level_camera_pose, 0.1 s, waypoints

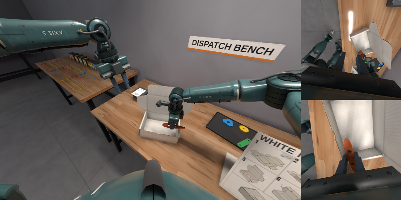R 123 477 344, 3 100 -1, 23 1 97, 22. L -117 241 363, 22 97 -6, 75 -13 65, 33. Base. Head 1 40. Camera 1384, 0 64 76, 100 0 0
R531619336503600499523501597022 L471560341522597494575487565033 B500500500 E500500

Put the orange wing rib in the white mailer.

R518620339503600499520500598017
